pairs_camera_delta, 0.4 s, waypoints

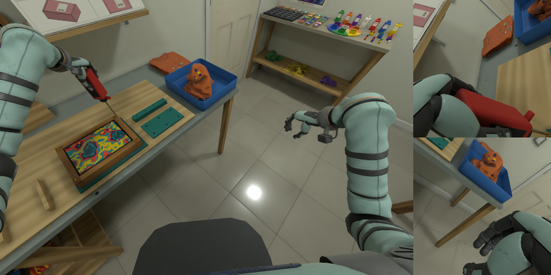R 298 -18 529, -1 58 81, -41 -74 52, 21, tips 13 23 105, 18 57 105, 4 56 105. L -416 -199 552, -13 52 84, -5 85 -53, 35, tips 22 -13 104, 17 -61 106, 4 -60 105. Base. Camera 574, 1 -58 -82

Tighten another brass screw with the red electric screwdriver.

R: position x=+0 y=+0 z=+0 grip=+1 index index_x=+0 index_y=+1 index_z=+0 middle middle_x=+0 middle_y=+0 middle_z=+0 | L: position x=+0 y=-5 z=-7 rotation rx=-0.1 ry=-1.8 rz=-2.8 grip=-16 thumb thumb_x=+2 thumb_y=-34 thumb_z=-11 index index_x=+0 index_y=+25 index_z=-9 middle middle_x=+0 middle_y=+9 middle_z=-3 | base forward=+0 left=+0 turn_left=+0.0
